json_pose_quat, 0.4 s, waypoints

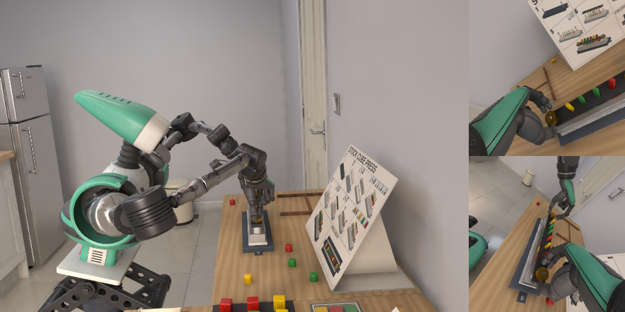R 483 -109 103, 0 -1 -100, 18 98 -1, 33, tips 15 23 124, 24 71 125, 7 71 125, -10 40 66, -21 39 59. L 481 148 102, 0 -1 -100, -100 -7 0, 32, tips 15 -23 125, 24 -70 125, 7 -70 125, -10 -40 66, -21 -39 59. Base. Camera 468 -1352 544, -3 98 -21, 100 1 -7
{"right": {"position": [0.483, -0.109, 0.103], "rotation": [0.002, 0.089, 0.996, -0.003], "gripper": 0.033, "thumb": [0.015, 0.023, 0.124], "index": [0.024, 0.071, 0.125], "middle": [0.007, 0.071, 0.125], "ring": [-0.010, 0.040, 0.066], "little": [-0.021, 0.039, 0.059]}, "left": {"position": [0.481, 0.148, 0.102], "rotation": [0.004, 0.733, -0.680, 0.001], "gripper": 0.032, "thumb": [0.015, -0.023, 0.125], "index": [0.024, -0.070, 0.125], "middle": [0.007, -0.070, 0.125], "ring": [-0.010, -0.040, 0.066], "little": [-0.021, -0.039, 0.059]}, "base": [0.000, 0.000, 0.000]}

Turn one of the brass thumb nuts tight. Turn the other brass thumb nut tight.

{"right": {"position": [0.483, -0.109, 0.102], "rotation": [-0.001, -0.351, 0.936, -0.003], "thumb": [0.015, 0.022, 0.124], "index": [0.024, 0.070, 0.125], "middle": [0.006, 0.070, 0.125]}, "left": {"position": [0.482, 0.148, 0.103], "rotation": [0.002, 0.953, -0.304, -0.002], "thumb": [0.015, -0.022, 0.125], "ring": [-0.010, -0.040, 0.065]}}
